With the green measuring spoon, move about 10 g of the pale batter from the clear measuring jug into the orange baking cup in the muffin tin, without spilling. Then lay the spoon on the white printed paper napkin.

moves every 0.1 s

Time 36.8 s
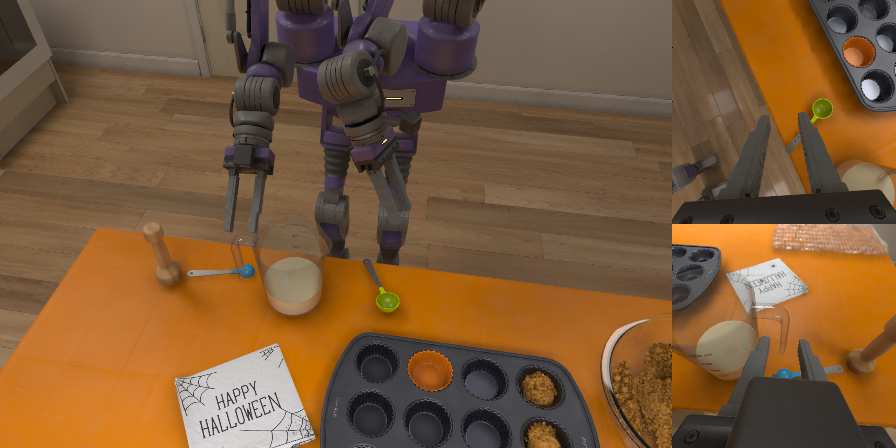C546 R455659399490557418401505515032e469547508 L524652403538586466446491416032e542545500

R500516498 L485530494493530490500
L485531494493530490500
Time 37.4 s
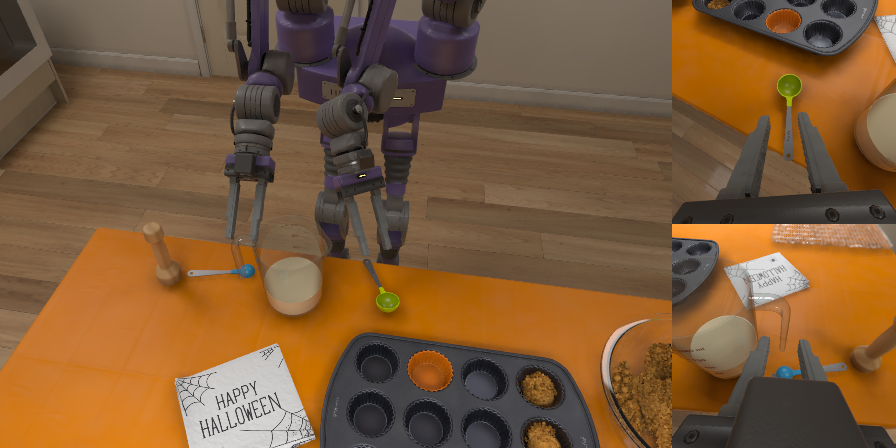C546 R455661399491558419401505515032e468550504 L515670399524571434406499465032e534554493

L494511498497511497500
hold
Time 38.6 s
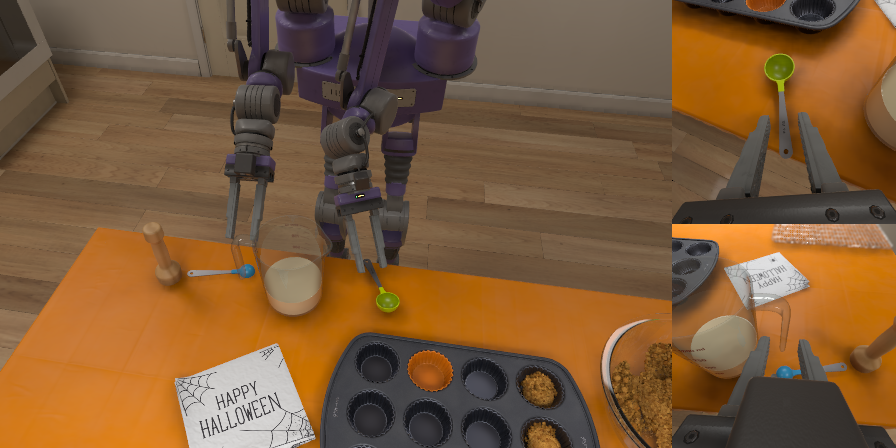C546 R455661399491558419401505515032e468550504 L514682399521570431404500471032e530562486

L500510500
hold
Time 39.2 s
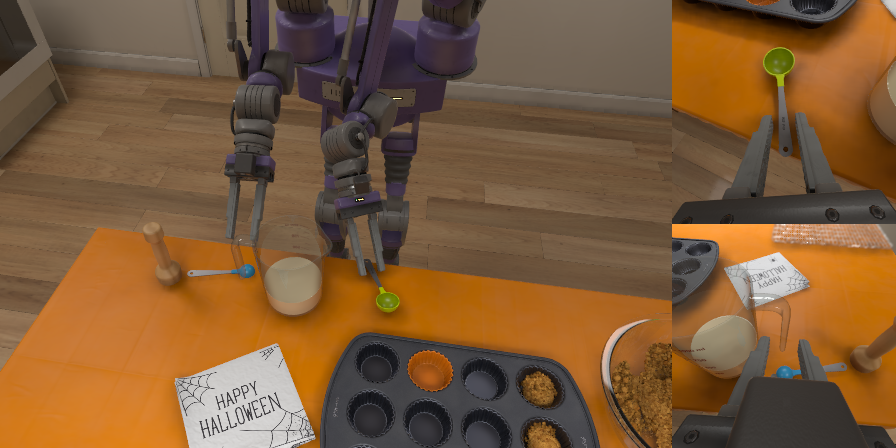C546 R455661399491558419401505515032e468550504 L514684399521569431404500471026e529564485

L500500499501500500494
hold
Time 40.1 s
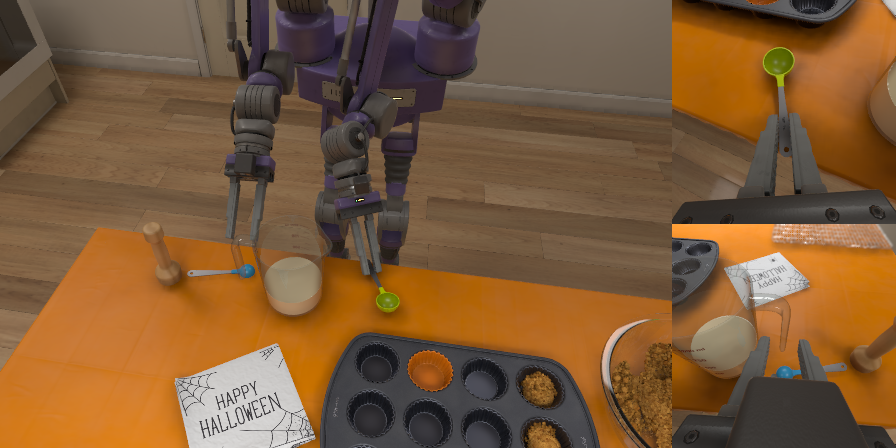C546 R455661399491558419401505515032e468550504 L514684399521570431404500471012e529564485

hold
hold
R499505492 L501493500
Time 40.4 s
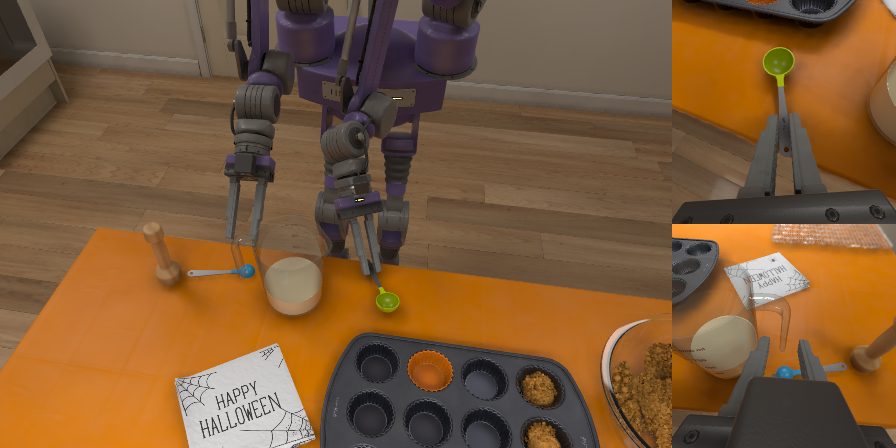C546 R455661399491558419401505515032e468550504 L514684399521570431404500471012e529564485

R498511484 L501485499500499500500
R497515480 L502481499500497503500
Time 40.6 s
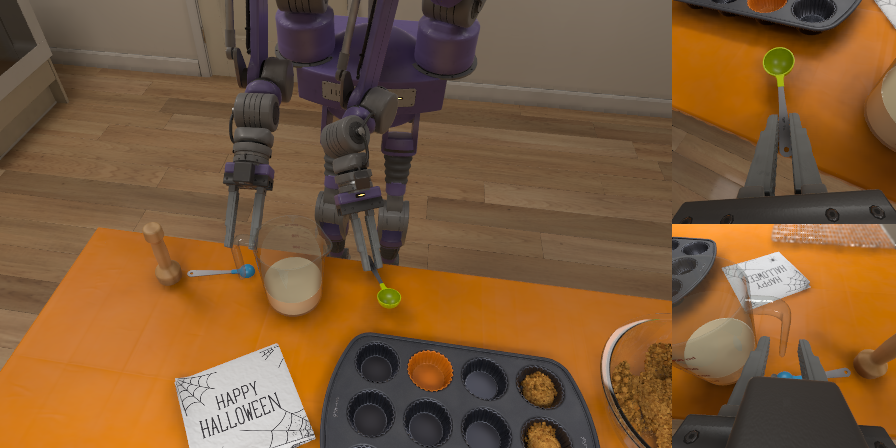C546 R454664395491558419401505515032e468552502 L514680399521570432405499470012e530562486

R497515480 L502481499501494508500
R498514481 L504480499503488515500
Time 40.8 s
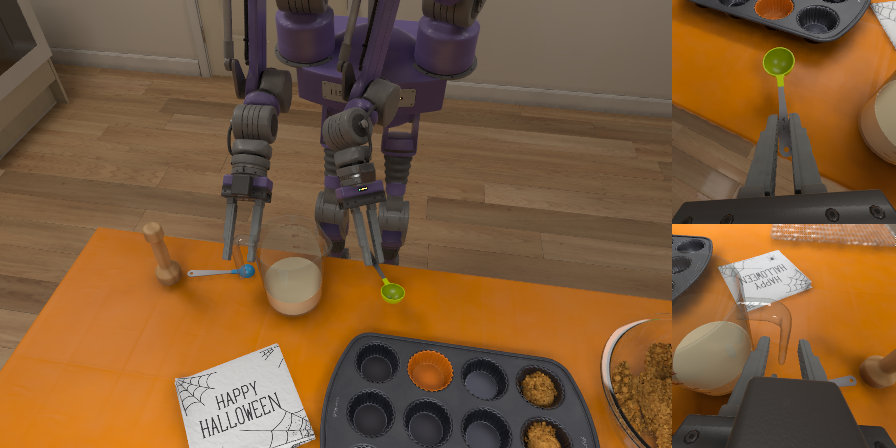C546 R454667391491558419401505515032e468556498 L514676399520572434407493465012e532558489

R498512483499500501468 L505479498505482521500
R499507490 L508479497506478524500
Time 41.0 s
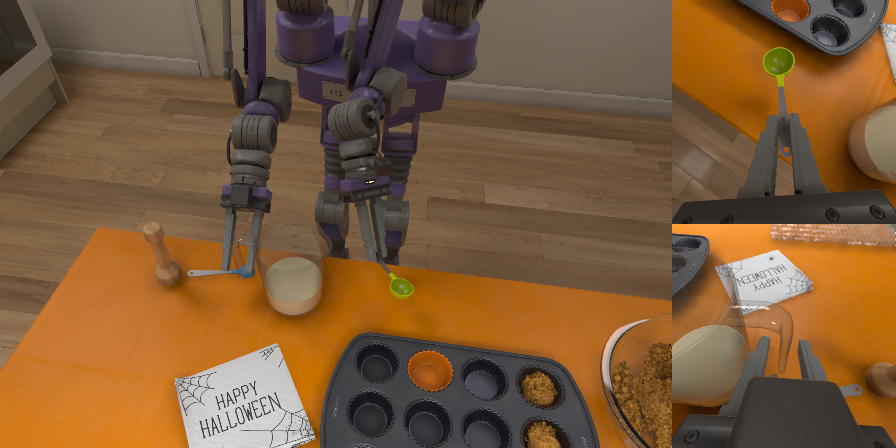C546 R453670387490557418401504515026e467559495 L516671398516578439416479451012e536554492

R500502497500500500500 L509479496506475525500
L511478496506471526500
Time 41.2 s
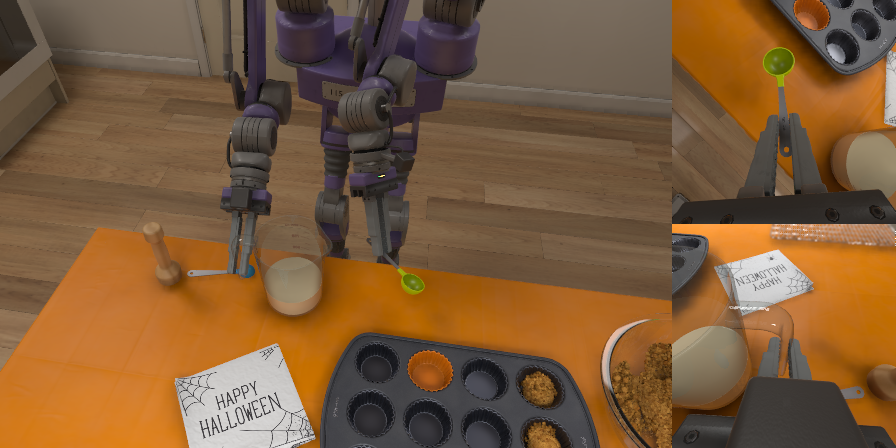C546 R453670387490557418401504515010e467560494 L518667397513583446432468434012e541550494

L512479495507469526500
L514480494508466525500
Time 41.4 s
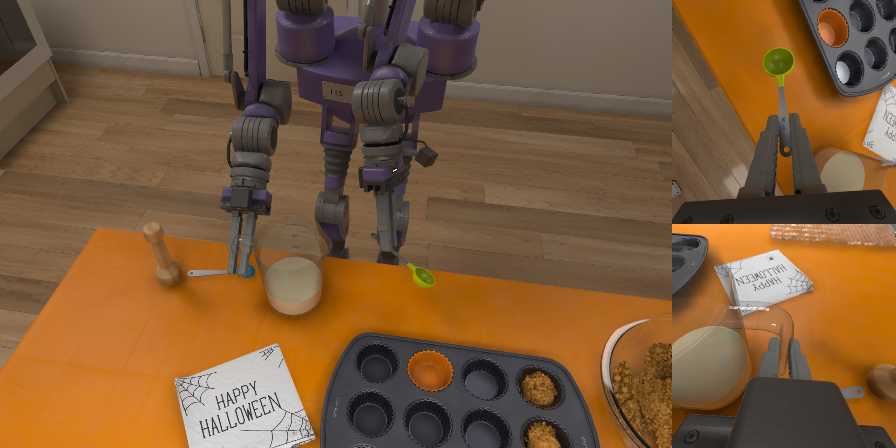C546 R453670387490557418401504515010e467560494 L520662396508588453456461419012e545547497

L516481493508463525500
L517482492508461524500
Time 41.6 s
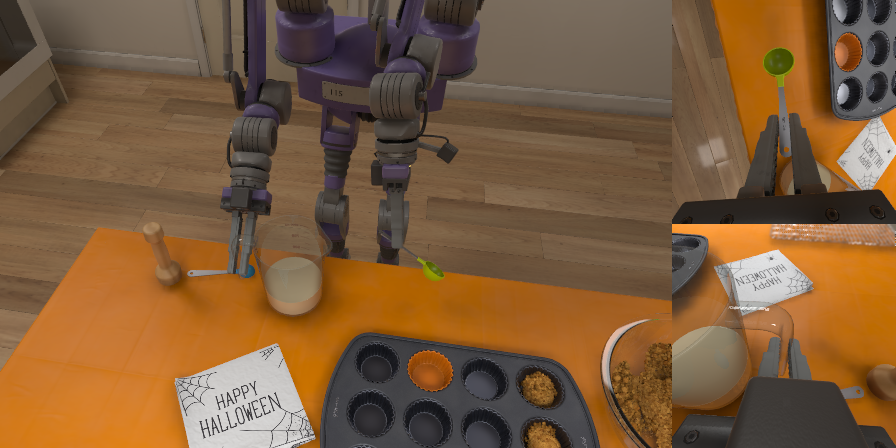C546 R453670387490557418401504515009e467560494 L524658395504592460488461409012e548545498

L518483492508459523500
R502496500501500502500 L519485492509457521500
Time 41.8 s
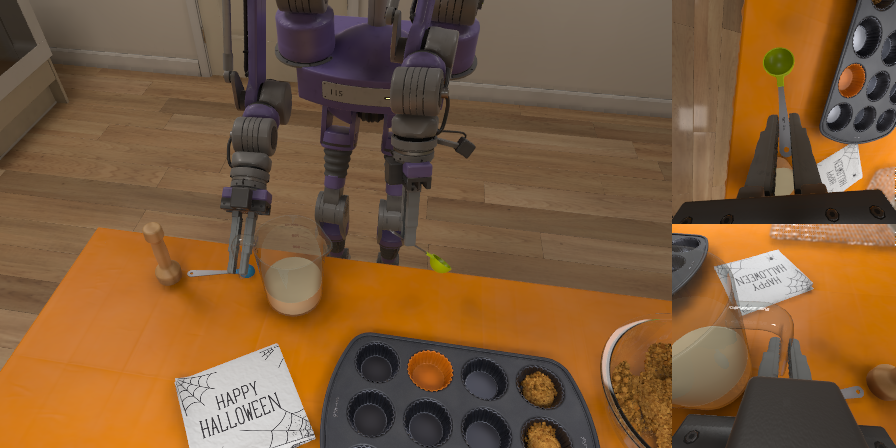C546 R453670387490557418401504515009e467560494 L528655393499594467523468408012e551545498

R504492500501500506500 L520487491509455520500
R506489499501500508500 L520488490510454519500
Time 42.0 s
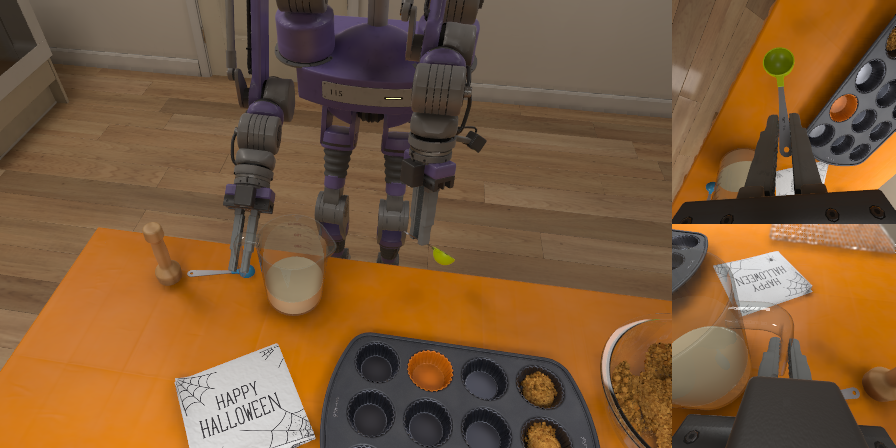C546 R454668387486557419401498515009e469559495 L532652391496596473556480420012e553545497

R507487499501500510500 L520490490511453518500
R509485499502500511500 L519492490511453516500
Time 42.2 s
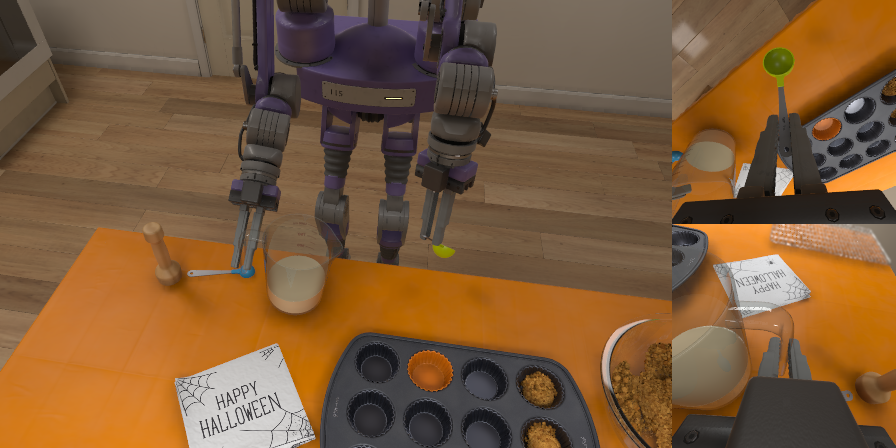C546 R456665387481557420402489515009e471557496 L536650389491597479582495443012e555546495

R510484499502500512500 L519493490511453515500
R513483498502499514500 L517495490512453514500
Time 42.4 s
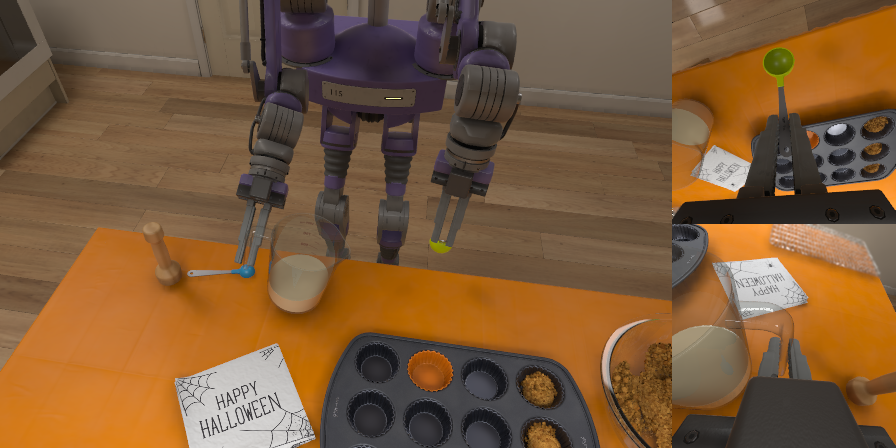C546 R458662386476556421403479515009e473555498 L540648387487598483596508474012e557548492

R514483498502500515500 L516497490514454513500
R516484498502500515500 L514498491514455512500
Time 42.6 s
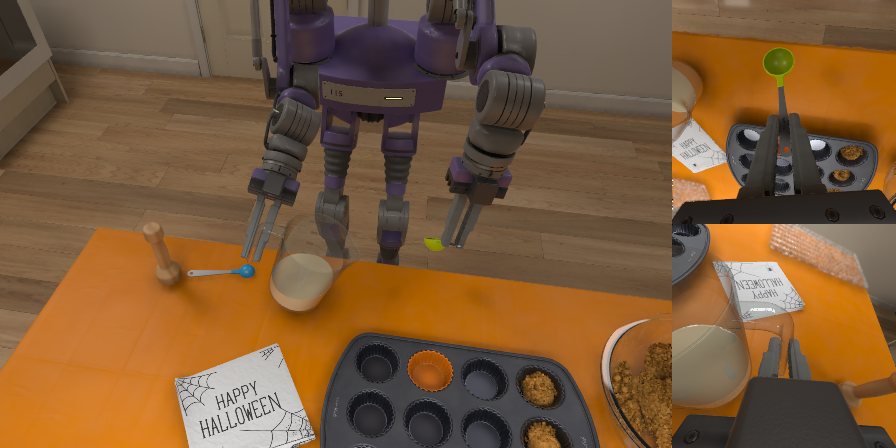C546 R461658386469554422407467514009e477554499 L544648385483598489598518509012e559550489

R517484498502500515500 L513499491514456511500
R517486497502500515500 L511500492515458509500
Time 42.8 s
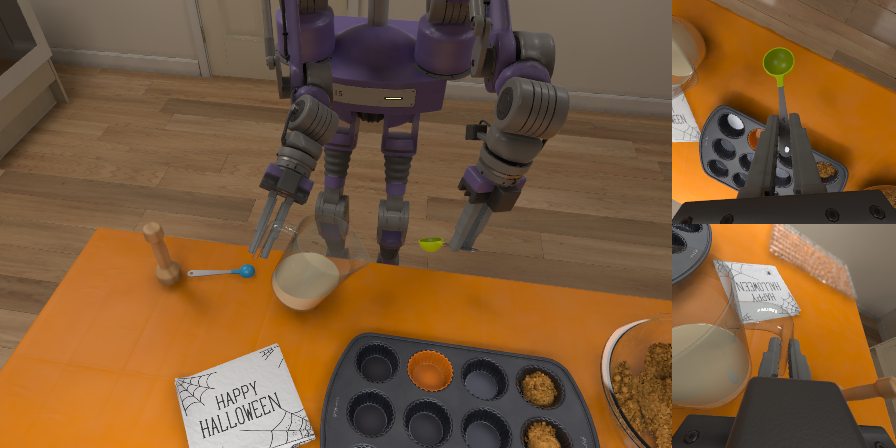C546 R465655385463551423411456514009e480553500 L546648383478597493588523541012e561553486

R517487497502500515500 L509501492517460509500
R517488497502500514500 L507503493517462508500
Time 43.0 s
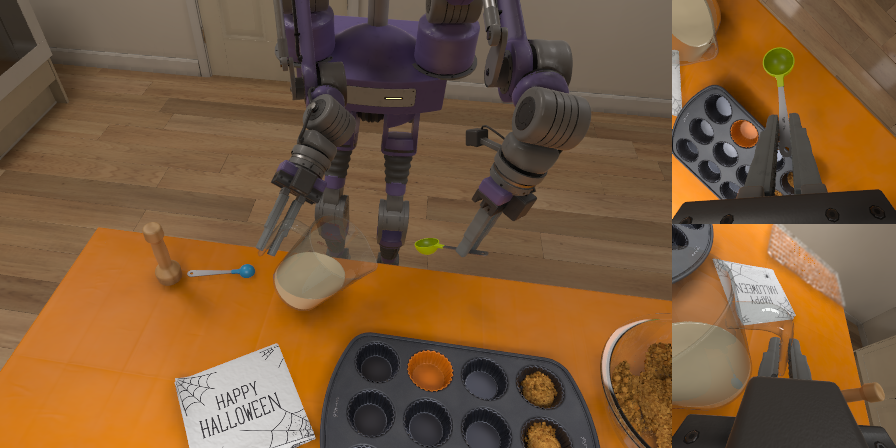C546 R468652385457548424417446513009e483554500 L548648381473596498571521567012e563557482

R517490497502500513500 L505503493517464507500
R516492498502500511500 L504503494517467506500
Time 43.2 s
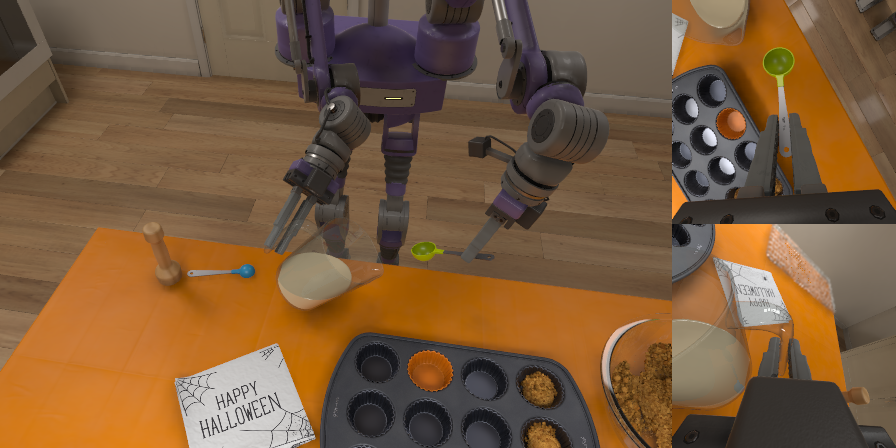C546 R472651384452545424423438512009e486555499 L549649380468595503550514585012e564561479

R514494499501499510500 L503503495516470506500
R512495499501499508500 L501504496516473505500
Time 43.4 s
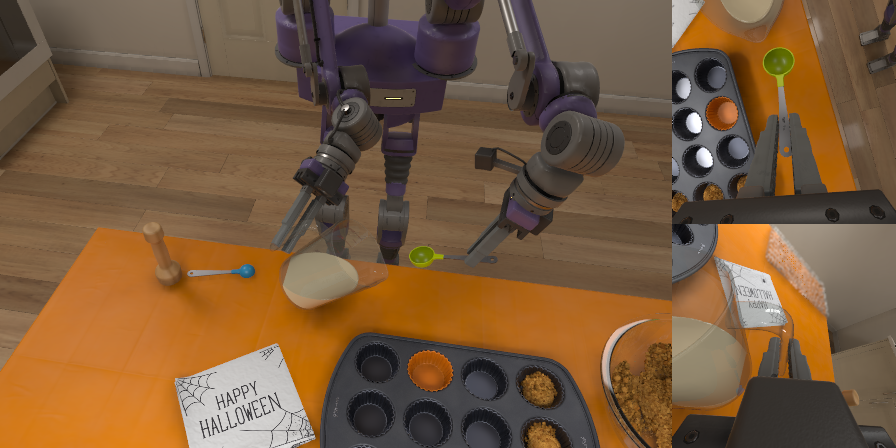C546 R475649384449541424428432511009e488556499 L549649379463593507531505595012e566565476

R510496499501500506500 L500504496515476504500
R506498499501500503500 L500502497509486502500
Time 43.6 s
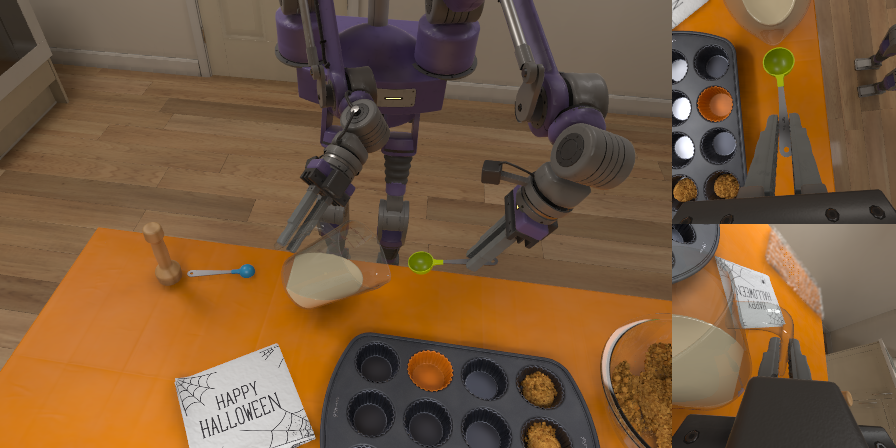C546 R477649384447540425431428510009e490557498 L549650378460591510515496599012e567569473

R502499500500500501500 L500500499503495501500
hold
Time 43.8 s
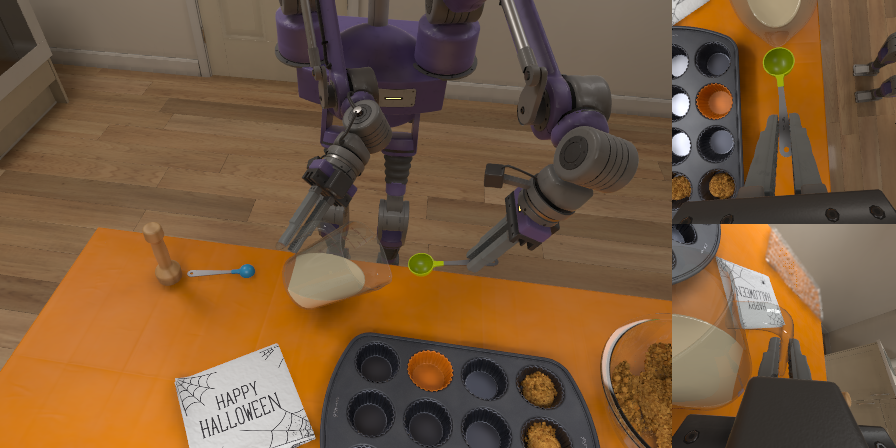C546 R477649384447540425431428511009e490557498 L549650378459591510513495599012e567570472

hold
hold
hold
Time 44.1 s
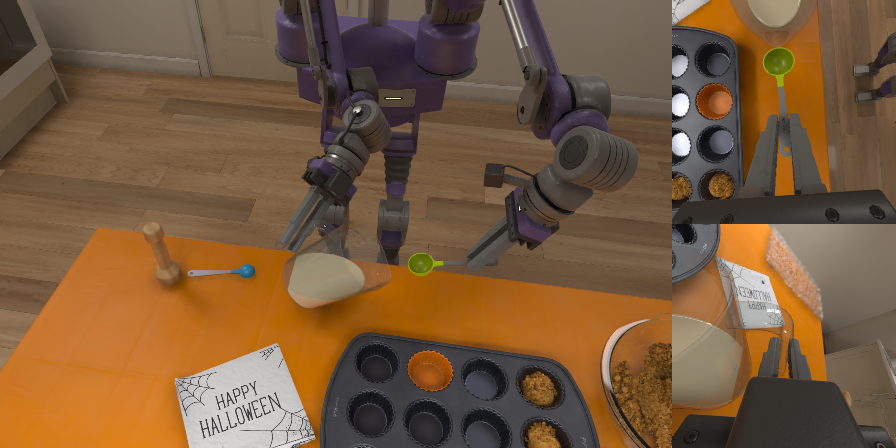C546 R477649384447540425431428511009e490557498 L549650378459591510514495599012e567570472

L488500502500500498500
L475499504499501495500
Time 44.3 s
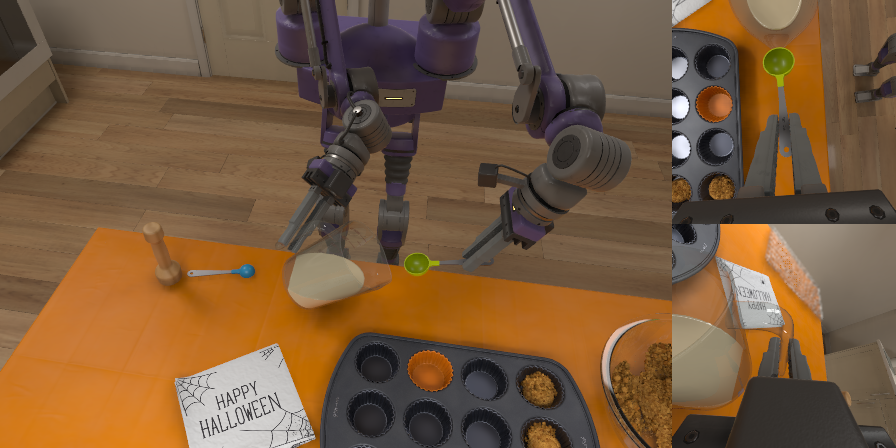C546 R477649384447540425431428511009e490557498 L546650378461591510514495599012e567569472

L463500506499502493500
L458502507499501493500
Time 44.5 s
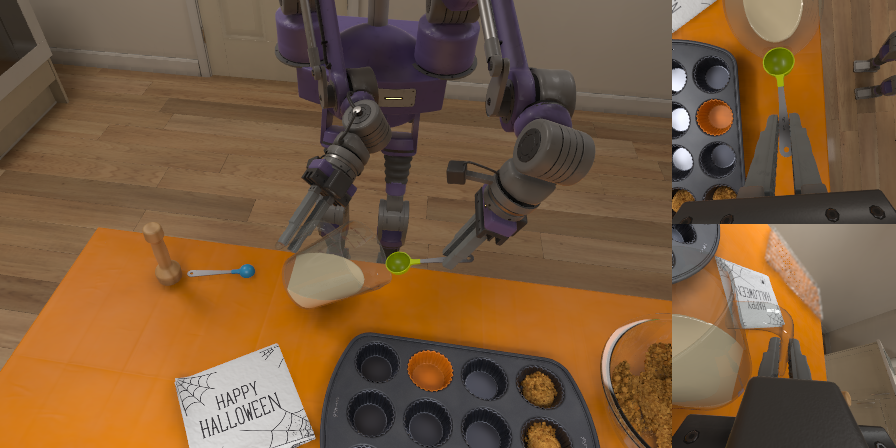C546 R477649384447540425431428511009e490557498 L538650379466593510515495599012e562568473

L458506506499501494500
L462509506499501494500
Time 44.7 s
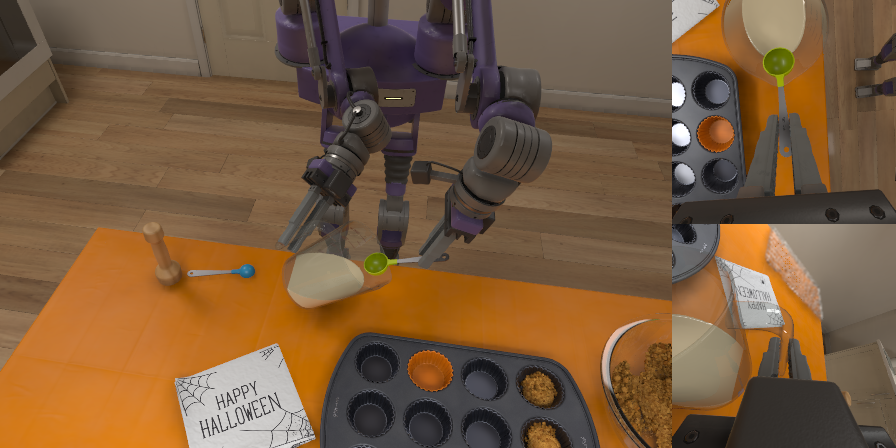C546 R477649384447540425431428511009e490557498 L529652381470595510515495599012e558567474

L466512506499500495500
L469513505499500495500
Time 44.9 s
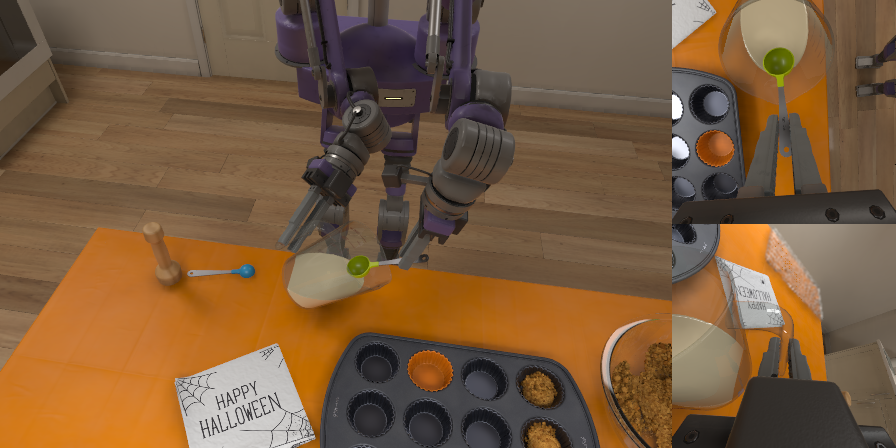C546 R477649384447540425431428511009e490557498 L522655382474596509515495599012e554567475

L474512504499500495500
L478511503499500495500
